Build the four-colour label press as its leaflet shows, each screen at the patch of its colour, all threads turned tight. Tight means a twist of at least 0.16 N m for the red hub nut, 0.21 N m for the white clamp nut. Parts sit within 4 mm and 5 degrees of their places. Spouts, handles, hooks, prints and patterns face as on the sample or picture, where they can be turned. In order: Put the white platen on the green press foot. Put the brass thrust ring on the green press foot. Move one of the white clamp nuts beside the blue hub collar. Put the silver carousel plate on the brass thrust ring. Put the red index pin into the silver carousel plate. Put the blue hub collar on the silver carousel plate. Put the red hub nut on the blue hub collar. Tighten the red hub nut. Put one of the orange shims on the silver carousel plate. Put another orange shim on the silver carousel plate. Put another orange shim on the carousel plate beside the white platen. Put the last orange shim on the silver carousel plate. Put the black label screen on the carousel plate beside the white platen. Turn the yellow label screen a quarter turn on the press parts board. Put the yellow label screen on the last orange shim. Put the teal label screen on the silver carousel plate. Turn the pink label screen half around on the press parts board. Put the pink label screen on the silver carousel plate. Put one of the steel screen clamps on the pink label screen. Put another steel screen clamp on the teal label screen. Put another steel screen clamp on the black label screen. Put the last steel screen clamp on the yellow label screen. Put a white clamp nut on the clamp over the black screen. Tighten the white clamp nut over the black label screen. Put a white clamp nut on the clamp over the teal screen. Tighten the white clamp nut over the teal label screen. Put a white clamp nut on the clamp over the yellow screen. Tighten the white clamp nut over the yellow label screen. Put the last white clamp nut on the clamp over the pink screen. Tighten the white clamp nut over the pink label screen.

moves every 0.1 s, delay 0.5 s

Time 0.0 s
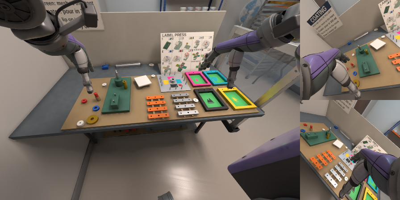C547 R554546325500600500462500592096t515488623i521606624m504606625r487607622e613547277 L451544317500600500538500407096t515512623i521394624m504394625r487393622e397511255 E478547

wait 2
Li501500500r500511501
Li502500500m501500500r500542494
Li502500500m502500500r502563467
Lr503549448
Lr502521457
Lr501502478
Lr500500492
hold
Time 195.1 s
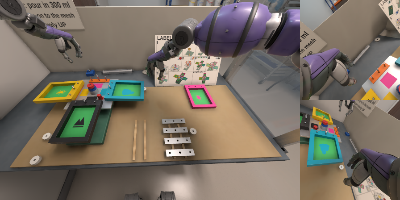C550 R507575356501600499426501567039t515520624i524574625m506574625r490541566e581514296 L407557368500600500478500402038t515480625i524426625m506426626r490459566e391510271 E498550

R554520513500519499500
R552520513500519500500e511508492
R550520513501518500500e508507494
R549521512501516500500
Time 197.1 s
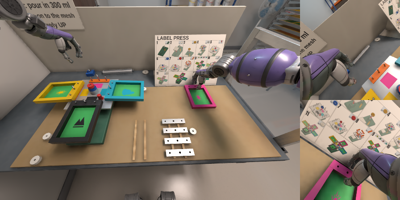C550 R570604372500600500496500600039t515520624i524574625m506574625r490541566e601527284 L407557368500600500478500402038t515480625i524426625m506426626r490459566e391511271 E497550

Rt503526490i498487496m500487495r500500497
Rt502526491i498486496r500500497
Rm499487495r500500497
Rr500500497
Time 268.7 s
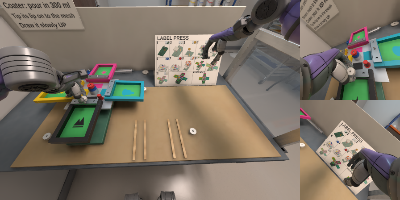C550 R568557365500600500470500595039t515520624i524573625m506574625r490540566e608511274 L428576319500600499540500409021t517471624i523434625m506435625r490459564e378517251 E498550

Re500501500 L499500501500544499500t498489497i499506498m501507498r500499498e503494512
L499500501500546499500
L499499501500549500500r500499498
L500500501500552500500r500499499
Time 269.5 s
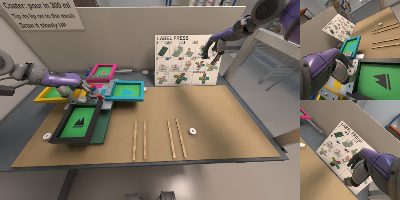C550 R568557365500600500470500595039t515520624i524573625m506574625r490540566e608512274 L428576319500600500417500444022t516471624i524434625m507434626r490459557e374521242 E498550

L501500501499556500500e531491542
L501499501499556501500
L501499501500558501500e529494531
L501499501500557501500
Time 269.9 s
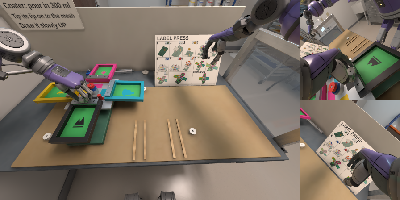C550 R568557365500600500470500595039t515520624i524573625m506574625r490540566e608512274 L428576319500600501402499518022t515471624i524434625m507434626r490458556e381520258 E497550

L501499501500557501500t499489497i499505499r499499499e520491518
L501499500499543501500t500495499i500502500m500504499
L501499500499522502500t501500500i500499500m500500501r500501500
Re500501500 L500500500500492501500t500501500m500499500r501501501e500498500
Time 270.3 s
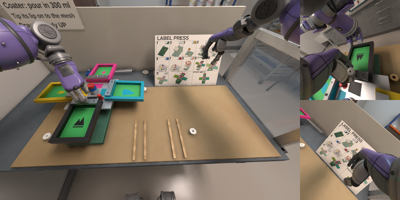C550 R568557365500600500470500595039t515520624i524573625m506574625r490540566e608512274 L428576319501600501446500584022t515471624i524434625m507434626r490458556e392518275 E498550

L500499500500464500500t499501500i500498500m500498500
L499499500500448500500t499502500i500498500m500498499e484505487
L499500500500444500500t500502500i500498500m500498500
L499500500500444500500m500498500e475502475
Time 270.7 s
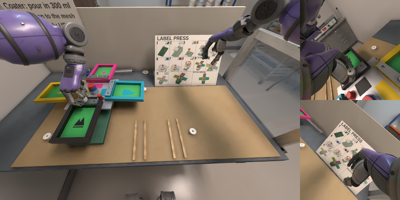C550 R568557365500600500470500595039t515520624i524573625m506574625r490540566e608512274 L428576319501600500518499598023t515472624i524434625m507433626r489457556e400516282 E498550

L500500499500443500500m500499500
L500500499500445499500t500501500i500501500r500501504
Re500500499 L499501499500444499500m500500499r500501505e471503457
L499500499500444499500i499500500r500502506
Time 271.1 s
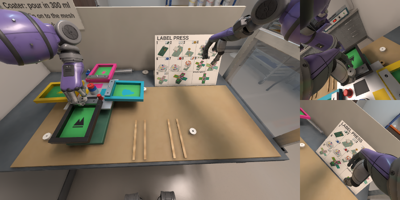C550 R568557365500600500470500595039t515520624i524573625m506574625r490540566e608512274 L428576319500600500479500598028t515474625i524431625m507431626r490458556e397517280 E497550

L500499499500443500500i500499500r500501505
L501499499501445500500
L501500499501446500500e486505457
L501500499501449499500m500501500r500500501
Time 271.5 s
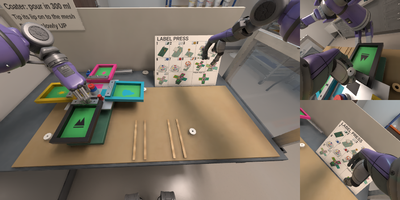C550 R568558365500600500470500595039t515520624i524573625m506574625r490540566e608512274 L428577319499600500415499552030t515475624i524430625m507429626r490458557e386519267 E497550

L501500499500454499500
L501500499500457500500
L501500500500456500500r500500501
L501500500500455500500
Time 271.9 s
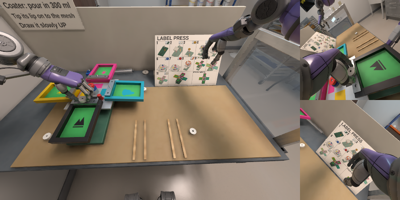C550 R568557365500600500470500595039t515520624i524573625m506574625r490540566e607511274 L428576319499600499403499474031t514476624i524430625m507429625r491460564e377520249 E497550

L500500501501453500500
L500499501501451500500
L500499501501449500500e512483537
L500500501500446500500
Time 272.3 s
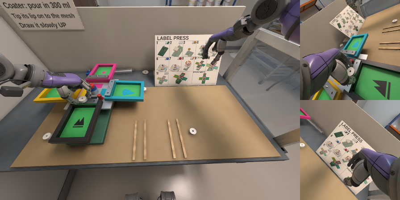C550 R568557365500600500470500595039t515520624i524573625m506574625r490540566e608511274 L428576318499600499442499418031t514476624i524430625m507430625r490460565e374522237 E497550

L500500502500444500500e527478555
L500501501499443500500
L500499501499448501500
L501500500499468501500
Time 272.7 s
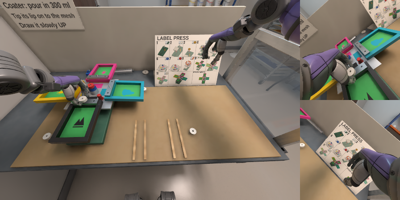C550 R568557365500600500470500595039t515520624i524573625m506574625r490540566e607511274 L428576318500600500505500400031t514476624i524430625m507430625r490460566e375521242 E497550

L500500499499487501500
L500500499
Le503496502
hold
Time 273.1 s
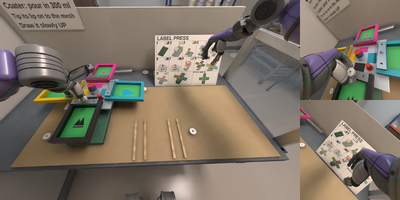C550 R568558364500600500470500595039t515520624i524573625m506574625r490540566e607511274 L428576319501600501575500434031t514476624i524430625m507430625r490460566e384513262 E498550

hold
Lt501496500i500503500m500503500
L499500500500504500500t501495500i500505500m500505500
L499500500500523500500i500505500
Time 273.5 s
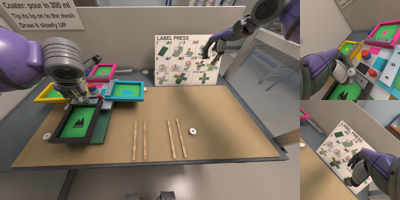C550 R568557365500600500470500595039t515520624i524573625m506574625r490540566e608511274 L428576319500600500591500458031t514476624i524430625m507430625r490460566e389512269 E497550

L499501500500543500500t500493498i499502499m499502499
L499501499500553500500t501481494i499506498m499507497r500500497e470512451
L499500499500556499500t501473490i498510496m499510495
L499500500500554499500t500476491i499510497m500510496r500500497
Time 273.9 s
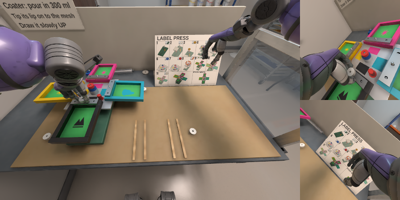C550 R568557365500600500470500595039t515520624i524573625m506574625r490540566e607511274 L429576319500600500591500458029t515475624i524431625m507431625r490460566e389511269 E497550

L498499500501553499500t500476492i499511497m500511496r500500497
L498499500501549499500t500476491i499512497m500512496
L499500501501546499500t499477492i498511497m500511496r500500497
L499500501500543500500t498480493i498510497m500510496r500500497
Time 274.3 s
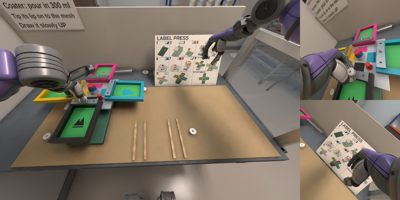C550 R568557365500600500470500595039t515520624i524573625m506574625r490540566e607511274 L428576319500600499558500418023t517472624i523434625m506434625r490460565e381514257 E497550

L499499501500543500500t498482494i498509498m500509497e502498502
L499499502500543499500t498484495i499508498m500508497r500499498
L499499502500545499500t498485495i499507498
L499499502500548499500t497486496m500507498r499499498
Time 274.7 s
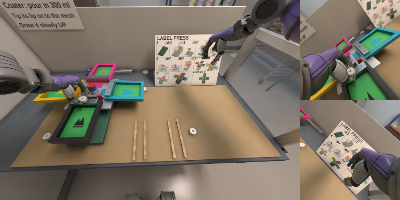C550 R568557364500600500470500595039t515520624i524573625m506574625r490540566e607511274 L428576318500600499485499401021t517470624i524434625m506434625r491460561e374522239 E497550

L499499502500552499500t497487496i499507498r499499499
L500499502500555499500t497486496
L500499502499555500500m500508497r500498499e521496548
L500499502499556500500
